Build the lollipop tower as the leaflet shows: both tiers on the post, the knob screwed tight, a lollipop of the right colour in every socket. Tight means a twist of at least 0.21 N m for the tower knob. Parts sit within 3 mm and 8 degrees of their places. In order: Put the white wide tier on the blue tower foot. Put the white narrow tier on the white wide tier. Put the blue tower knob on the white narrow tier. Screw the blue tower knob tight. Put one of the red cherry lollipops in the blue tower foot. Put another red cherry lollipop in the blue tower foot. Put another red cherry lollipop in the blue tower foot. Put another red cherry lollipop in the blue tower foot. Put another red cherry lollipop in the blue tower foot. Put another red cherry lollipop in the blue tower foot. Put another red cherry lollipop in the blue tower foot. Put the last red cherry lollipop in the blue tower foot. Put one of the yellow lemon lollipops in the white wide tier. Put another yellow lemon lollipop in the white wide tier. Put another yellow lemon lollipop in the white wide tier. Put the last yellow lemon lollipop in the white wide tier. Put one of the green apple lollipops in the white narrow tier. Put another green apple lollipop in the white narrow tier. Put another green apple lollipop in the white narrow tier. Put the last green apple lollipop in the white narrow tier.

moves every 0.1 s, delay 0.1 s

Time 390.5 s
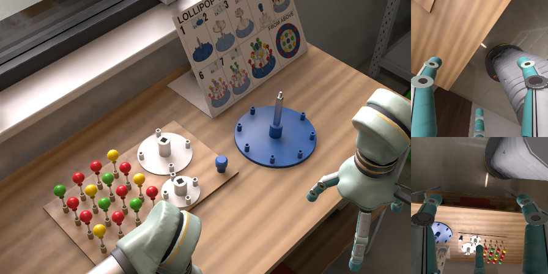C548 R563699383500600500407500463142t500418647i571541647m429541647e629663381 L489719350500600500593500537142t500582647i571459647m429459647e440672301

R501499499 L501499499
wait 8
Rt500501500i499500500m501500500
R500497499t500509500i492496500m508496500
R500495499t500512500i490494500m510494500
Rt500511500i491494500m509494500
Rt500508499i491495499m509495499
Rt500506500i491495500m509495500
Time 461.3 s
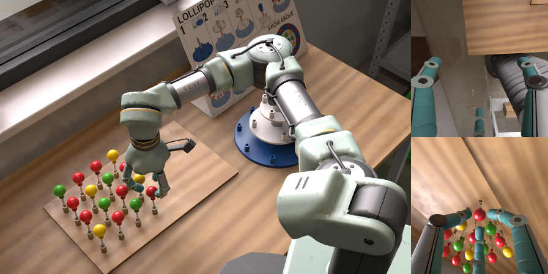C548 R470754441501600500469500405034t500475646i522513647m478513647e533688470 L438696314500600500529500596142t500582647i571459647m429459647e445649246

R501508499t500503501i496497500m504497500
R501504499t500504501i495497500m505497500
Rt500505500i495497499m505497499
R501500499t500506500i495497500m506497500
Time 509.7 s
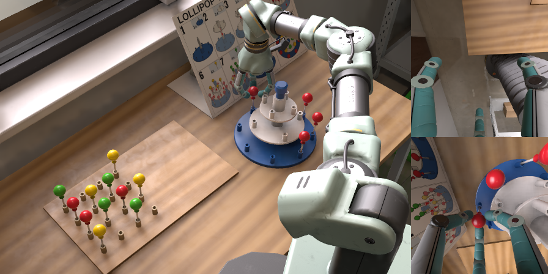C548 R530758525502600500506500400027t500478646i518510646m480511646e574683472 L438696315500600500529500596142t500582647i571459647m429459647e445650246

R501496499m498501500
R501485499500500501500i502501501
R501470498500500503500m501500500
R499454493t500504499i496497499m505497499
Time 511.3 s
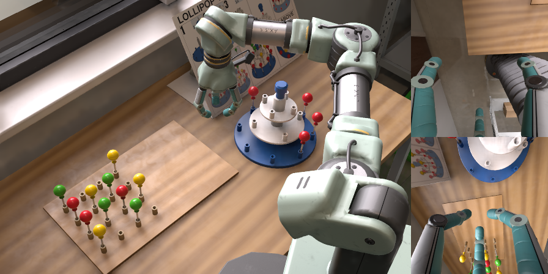C548 R504740488500600500510500400034t500475647i522512646m478513647e573681472 L438696315500600500529500596142t500582647i571459647m429459647e445650246

R448502449500497500500
R449503451
R449503451499498501500
R448503452499498501500
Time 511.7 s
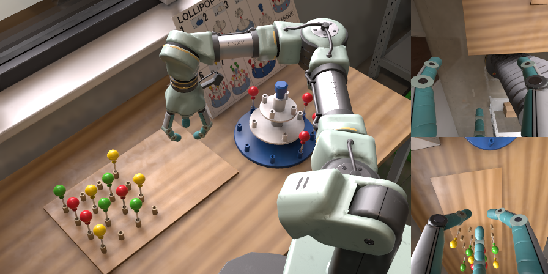C548 R486742470501600501513500401034t500475647i522512646m478513647e557680473 L438696315500600500529500596142t500582647i571459647m429459647e445650246

R448503452500497501500
R447503453
R447503453500498500500
R447503454500498500500
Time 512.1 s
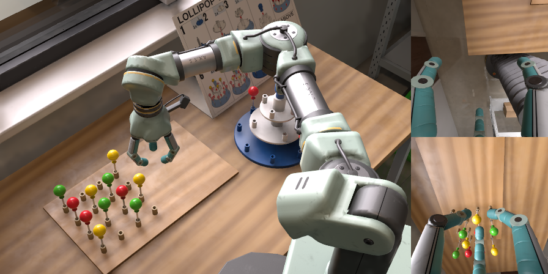C548 R468743453500600500516500401034t500475647i522512646m478513647e537680471 L438696315500600500529500596142t500582647i571459647m429459647e445649246

R447503454
R446504455500498501500
R448506456500498501500
R453508460
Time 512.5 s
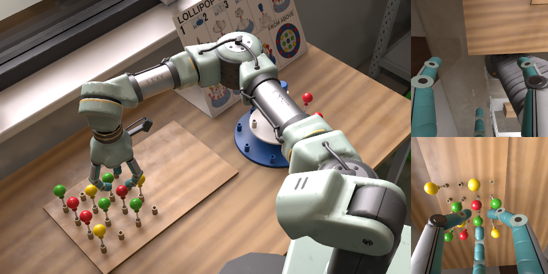C548 R450745437501600500518500402034t500475647i522512646m478513647e515682463 L438696315500600500529500596142t500582647i571459647m429459647e445649246

R462509467
R476509479
R489508490
hold
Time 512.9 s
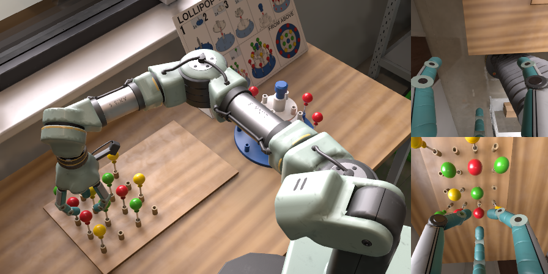C548 R435749424501600500519500402034t500475647i522512646m478513647e500684454 L438696314500600500529500596142t500582647i571459647m429459647e445649246

R501501500
hold
hold
hold
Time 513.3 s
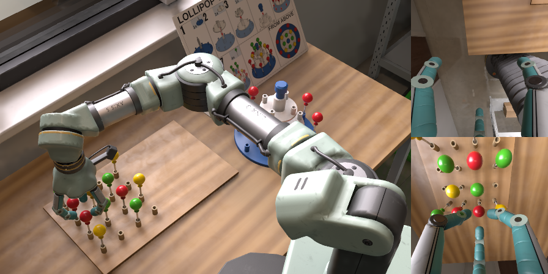C548 R434750424500600500519500402034t500475647i522512646m478513647e499685453 L438696314500600500529500596142t500582647i571459647m429459647e445649246

hold
R502499500
R502500500
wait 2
R501499500
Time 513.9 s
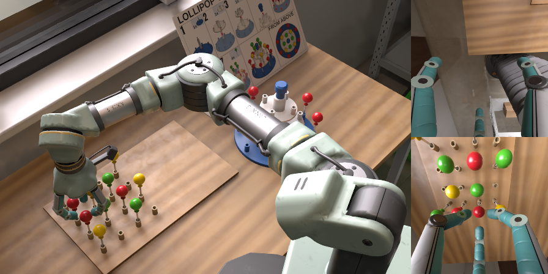C548 R435750424500600500519500402034t500475647i522512646m478513647e499685453 L438696314500600500529500596142t500582647i571459647m429459647e445649246

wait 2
R501505501
R501512501
R501516501
R501516500
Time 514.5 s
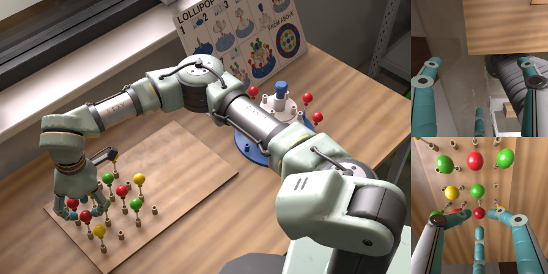C548 R435752424500600500519500402034t500475647i522512646m478513647e499687453 L438696314500600500529500596142t500582647i571459647m429459647e445649246

R501512500
R501508500t500505500i497499500m504497500
R501504500t500506500i496498500
R501502499t500506500m505497500
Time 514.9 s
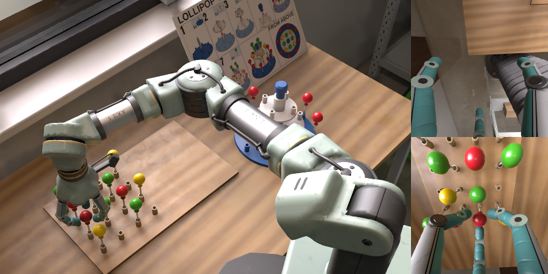C548 R435757425500600500519500402033t500476647i522512646m479512647e499690453 L438696314500600500529500596142t500582647i571459647m429459647e445649246

Rt500506500i496498500m505497500
Ri496498500
Rt500501499i499499500m501500499
Rt500503498i496498498m505497497
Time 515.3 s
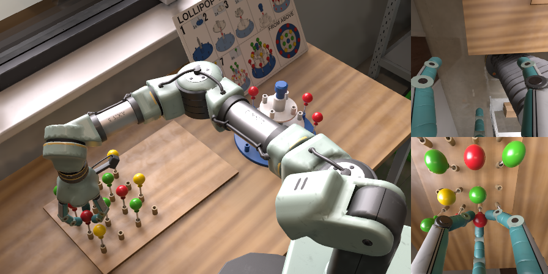C548 R435758424500600500519500402022t500482647i518510647m484509647e499690453 L438696314500600500529500596142t500582647i571459647m429459647e445649246

R501499500t500507497i492496496m509495495
R501497500t500508496i491495495m510494495
R501485500
R501470500t500507497
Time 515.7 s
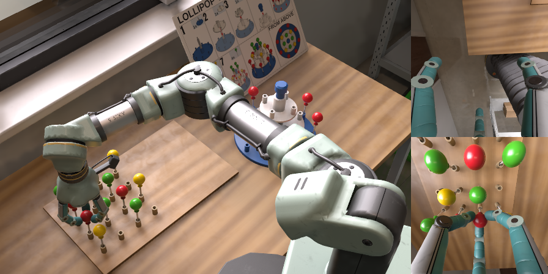C548 R435758425500600500519500402020t500483646i517510646m484509646e499690453 L438696314500600500529500596142t500582647i571459647m429459647e445649246

R504451501
R510440504
R521437509
R533443515499502500500
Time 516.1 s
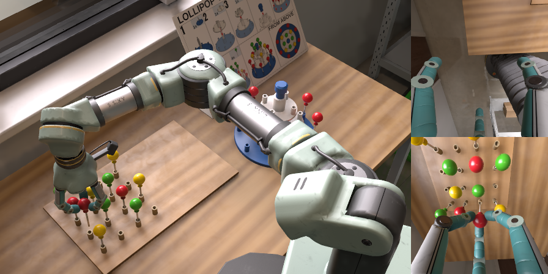C548 R435745425500600500519500402020t500483646i516510646m484509646e500682454 L438696314500600500529500596142t500582647i571459647m429459647e445649246

R546457522499506499500
R555472526499510499500t500508497i490494496m511494495
R561487529500514499500
R563498530500516500500
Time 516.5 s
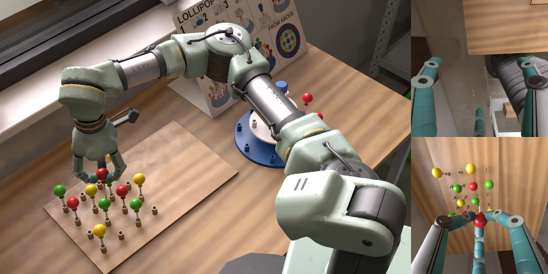C548 R449728432500600500513500401020t500483646i516510646m484509646e514673462 L438696314500600500529500596142t500582647i571459647m429459647e445649246

R563506530500518500500i490494495
R563511529500518499500
R563513529500518499500
R563513529500518499500
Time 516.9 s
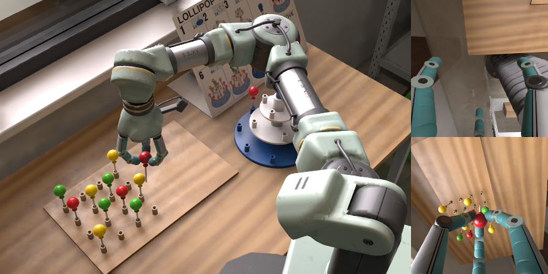C548 R470730444499600500493500400020t500483646i516510646m484509646e536676471 L438696315500600500529500596142t500582647i571459647m429459647e445650246

R563512530500518500500
R563513529500519499500
R562513529500518499500
R562513529500518499500
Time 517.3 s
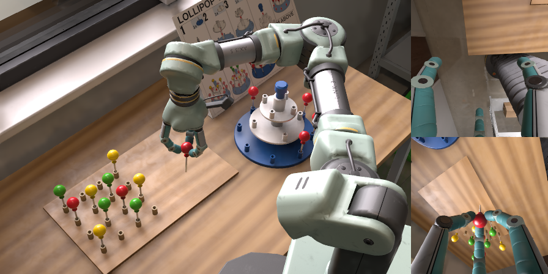C548 R492735455500600499471499404020t500483646i516510646m484509646e561680473 L438696315500600500529500596142t500582647i571459647m429459647e445650246

R562512529501518500500
R563512529501518500500
R563513529501518500500e558505479 Le499500502
R562514529500517499500e555507476
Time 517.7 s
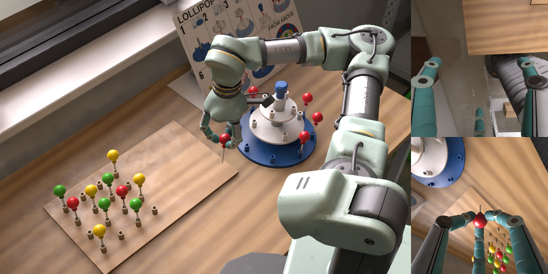C548 R513740466500600500450500413020t500483646i516510646m484509646e584681469 L438696315500600500529500596142t500582647i571459647m429459647e445650246

R560515528500515500500e549507475
R557517526500511500500
R545517520
R530516513
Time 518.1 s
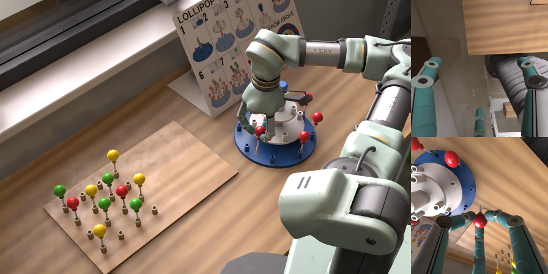C548 R534745477499600499435499424020t500483646i516510646m484509646e603684461 L438696315500600500529500596142t500582647i571459647m429459647e445650246

R515510506
hold
hold
hold
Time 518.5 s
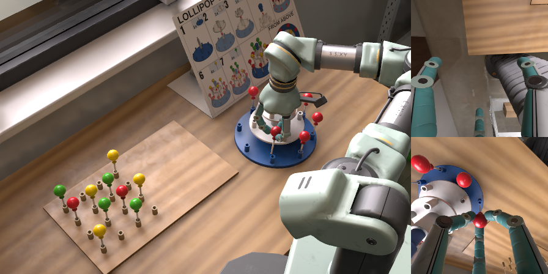C548 R542750481500600500434499425020t500483646i516510646m484509646e608684458 L438696315500600500529500596142t500582647i571459647m429459647e445650246

hold
hold
R500499499500501500500
hold
R499498498
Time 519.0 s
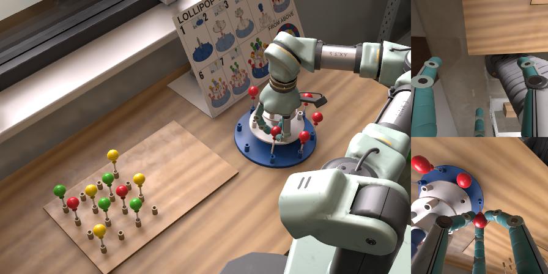C548 R542750481500600500433500425020t500483646i516510646m484509646e608684458 L438696315500600500529500596142t500582647i571459647m429459647e445650246

R500498498
hold
hold
R500501498501500497500
R499505497503500494500
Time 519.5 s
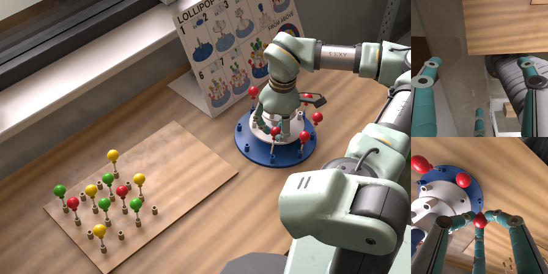C548 R541750481500600500433500426020t500483646i516510646m484509646e608684458 L438696315500600500529500596142t500582647i571459647m429459647e445650246

R499510496
R500514497
R501515497500500499500i490493495
R501514498t500506497i493495496m508496496
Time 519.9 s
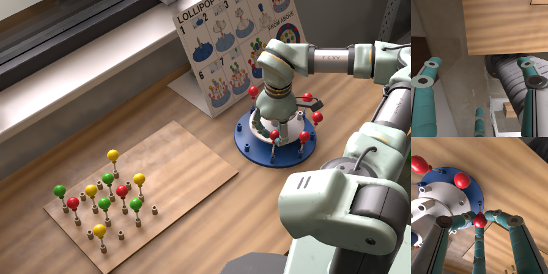C548 R541754480505600502433505426020t500483646i516510646m484509646e605683459 L438696315500600500529500596142t500582647i571459647m429459647e445650246

R501509498t500502499i497498499m503499499
Rt500499500i500501500m499500500
R500500499t500498500i502501500m498501500
Rt500497500i503502500m497502500
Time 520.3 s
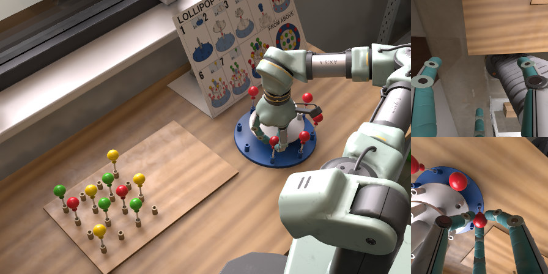C548 R541758480506600502433505426021t500482647i517510646m484509647e605684460 L438696315500600500529500596142t500582647i571459647m429459647e445650246

Rt500496500i504502500m497502500
Rt500493500i504503500m495503500
Ri502501500
Ri501501500
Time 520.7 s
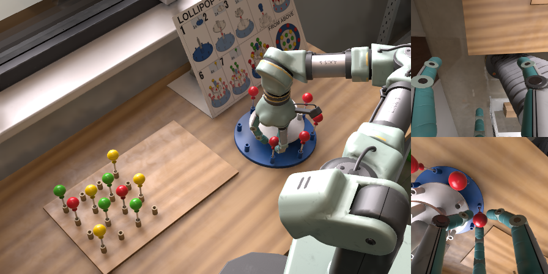C548 R541758480506600502433505426030t500477647i521512646m480511647e604684460 L438696315500600500529500596142t500582647i571459647m429459647e445650246

R501495499500500501500
R501486498499500504500
R495478496498500506500t500501500m501500500
R482474492
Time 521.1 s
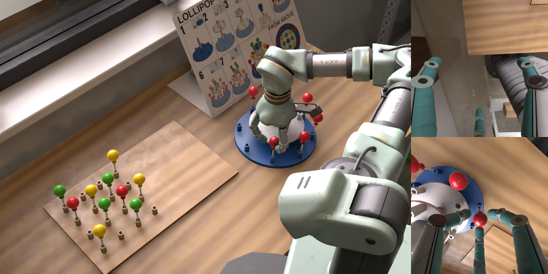C548 R541757480504600501433504426036t500474647i522513646m477513647e605684459 L438696315500600500529500596142t500582647i571459647m429459647e445650246

R465477486499499502500i500499500
R449482480500497500500
R440488476500495500500
R436492475500493500500
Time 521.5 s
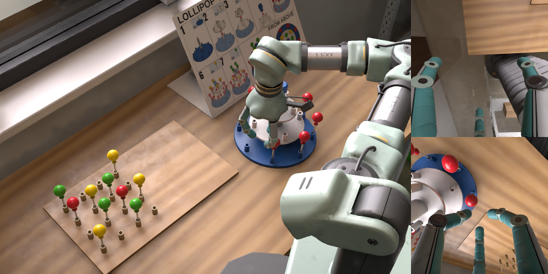C548 R531749476500600500434500425034t500475647i522512646m478513647e600683463 L438696315500600500529500596142t500582647i571459647m429459647e445650246

R435495474500493501500
R435496474500492501500
R435497474500492501500
R435497474500492500500e428495513 Le499501501
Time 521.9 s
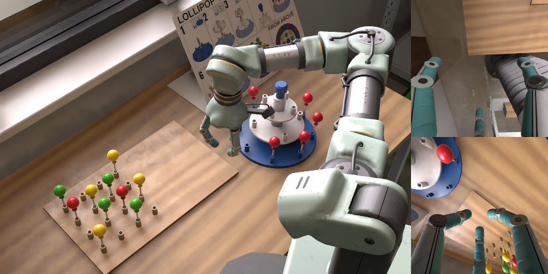C548 R509747467500600500441500419034t500475647i522512646m478513647e579682471 L438696315500600500529500596142t500582647i571459647m429459647e445650246

R435498474500492500500e427494508
R434497474500492500500
R435498474500492501500
R435498473500492501500
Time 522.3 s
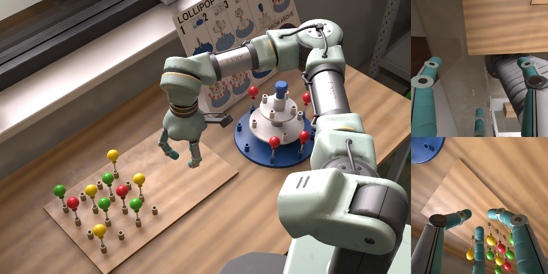C548 R486747458501600500449500414034t500475647i522512646m478513647e554680473 L438696315500600500529500596142t500582647i571459647m429459647e445650246

R435498473500492501500
R435497473500492501500
R435498474500492501500
R435498474500492500500
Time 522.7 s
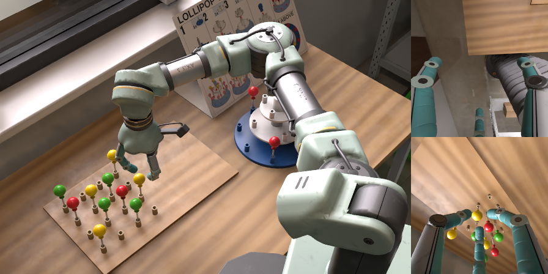C548 R463747448500600500458500409034t500475647i522512646m478513647e530680469 L438696315500600500529500596142t500582647i571459647m429459647e445650246

R435499474500493500500
R436500474500494501500
R441503476501495501500
R452506480
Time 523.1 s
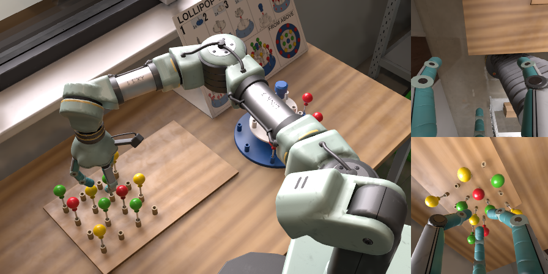C548 R440747439501600499466500406034t500475647i522512646m478513647e507680459 L438696314500600500529500596142t500582647i571459647m429459647e445650246

R466507486
R482506493500500501500
R494503497
R501501500
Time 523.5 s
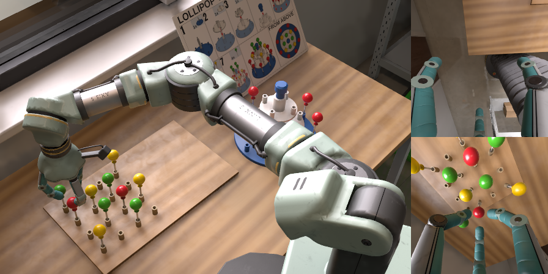C548 R426749433501600500468500405034t500475647i522512646m478513647e494682449 L438696314500600500529500596142t500582647i571459647m429459647e445650246

R502500500
hold
hold
hold
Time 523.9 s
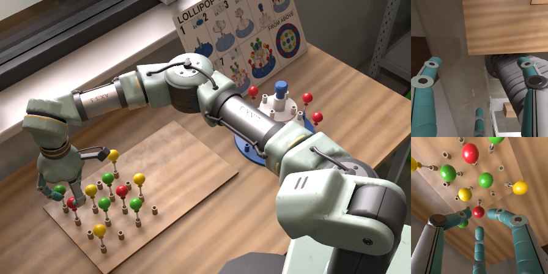C548 R426750433500600500468500405034t500475647i522512646m478513647e494682449 L438696314500600500529500596142t500582647i571459647m429459647e445650246

R501506501
R501512502
R502517502
R501515500
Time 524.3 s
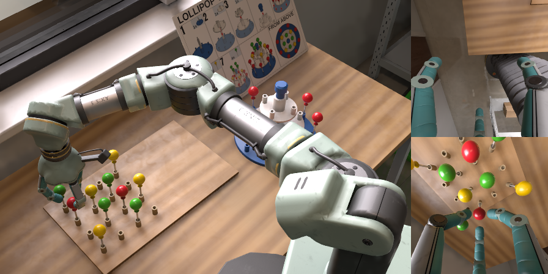C548 R426753433500600500468500405034t500475647i522512646m478513647e494684449 L438696314500600500529500596142t500582647i571459647m429459647e445650246

R502512499
R501508499t500504500i497499500m503498500
R501505499t500505500i496498500m504497500
Rt500505500i496498500m504497500
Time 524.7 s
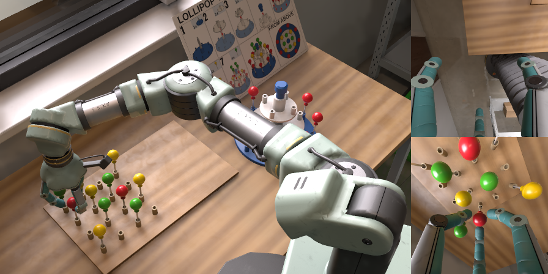C548 R426758433500600500468500405031t500477647i521512646m480512647e494687449 L438696314500600500529500596142t500582647i571459647m429459647e445650246

R501500500t500505500i496498500m504497500
R501499500t500505500i496498500m504498500
Rt500501500i498499500m502499500
Rt500502499i496498498m505497498
Rt500506496i492495495m509495495
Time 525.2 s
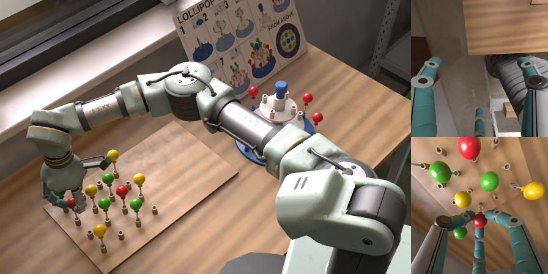C548 R426758433500600500468500405022t500482647i517510647m483510647e494687448 L438696314500600500529500596142t500582647i571459647m429459647e445650246

Rt500508496i489494494m511494494
hold
hold
R502499500i490495496
Rm509494495
